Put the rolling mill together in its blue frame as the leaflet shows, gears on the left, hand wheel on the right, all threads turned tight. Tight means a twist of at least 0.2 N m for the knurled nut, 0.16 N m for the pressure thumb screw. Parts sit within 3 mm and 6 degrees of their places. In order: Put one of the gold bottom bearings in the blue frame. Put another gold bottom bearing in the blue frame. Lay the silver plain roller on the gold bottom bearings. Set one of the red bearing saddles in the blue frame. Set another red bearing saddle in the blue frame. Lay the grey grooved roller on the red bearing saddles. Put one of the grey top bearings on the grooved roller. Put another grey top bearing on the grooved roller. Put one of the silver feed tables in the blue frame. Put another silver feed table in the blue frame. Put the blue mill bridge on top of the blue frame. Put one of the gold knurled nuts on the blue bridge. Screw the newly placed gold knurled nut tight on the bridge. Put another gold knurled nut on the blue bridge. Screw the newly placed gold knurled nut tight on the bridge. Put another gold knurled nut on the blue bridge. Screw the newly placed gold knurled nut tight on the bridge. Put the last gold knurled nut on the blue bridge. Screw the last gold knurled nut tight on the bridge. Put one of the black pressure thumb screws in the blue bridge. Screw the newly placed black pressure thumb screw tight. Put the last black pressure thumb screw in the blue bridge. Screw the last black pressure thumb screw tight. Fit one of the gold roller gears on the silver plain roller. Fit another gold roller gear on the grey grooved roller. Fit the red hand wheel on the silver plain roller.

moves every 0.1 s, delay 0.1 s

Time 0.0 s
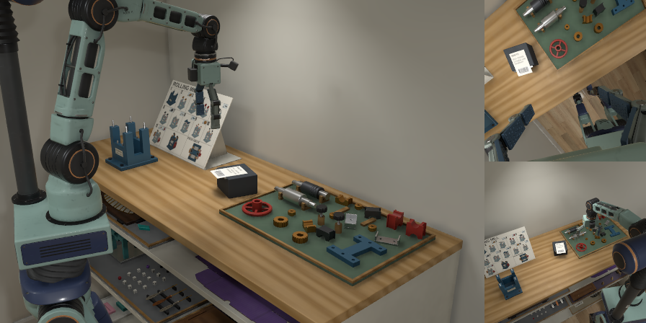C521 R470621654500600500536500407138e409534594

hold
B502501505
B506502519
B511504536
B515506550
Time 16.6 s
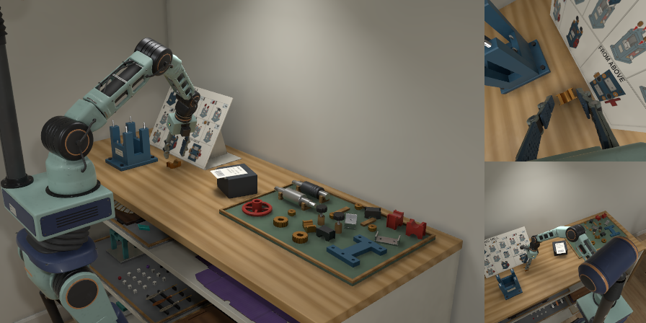C521 R430686770477590537589505545056e430577673

R497501502490535499500
R498501502491536498497
R497500502493535497500
R498500503496535496497
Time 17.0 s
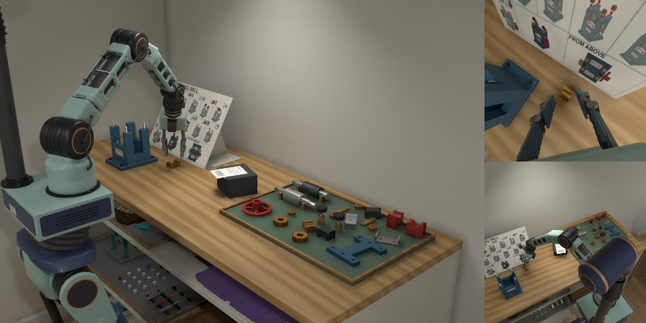C521 R429686771498595530599506486050e406569682

R498500502498536496500
R497500502499535496500
R498500502501531496500
R498500502502525496497
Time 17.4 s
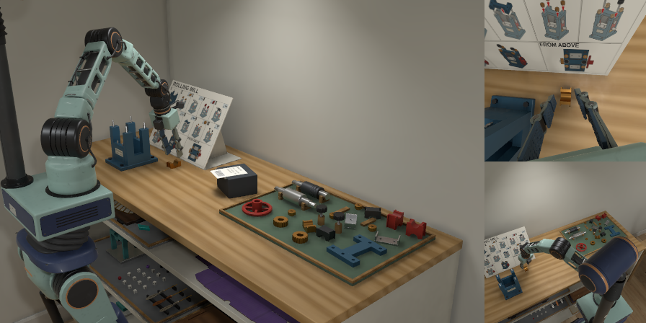C521 R428686772518595525579502439047e386570688

R499500501501518496500
R499500500501512497500
R500501500501507498500
R500500500500504499500
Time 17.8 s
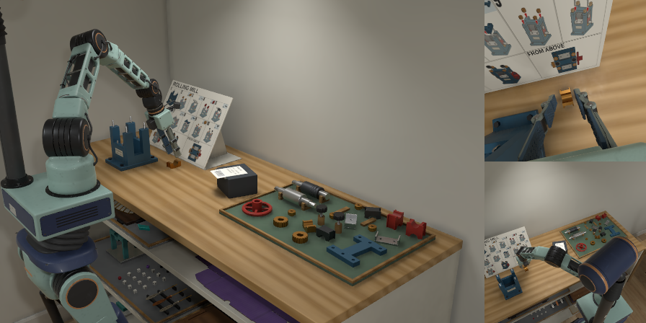C521 R427686772526594522565500424044e378572690

hold
hold
hold
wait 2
R500507500
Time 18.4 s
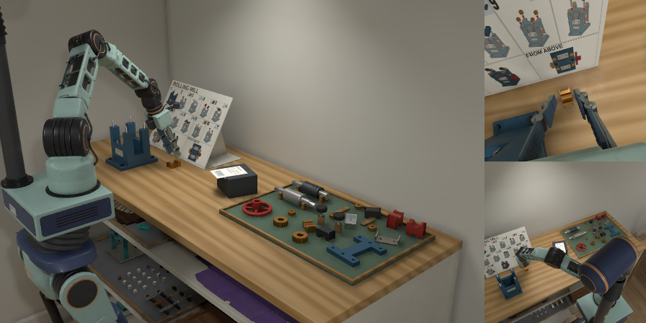C521 R427686772527594522564500423044e377572691

R500514499501499501500
R499520500
R499522499500499500500
R499519500500499500500
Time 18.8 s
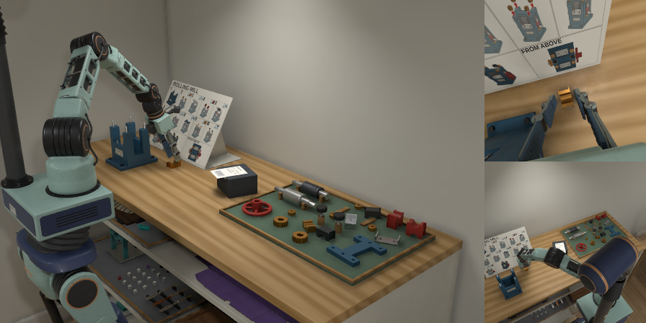C521 R427693772526594523564501424044e378576693

R500512500
R500505500
hold
hold
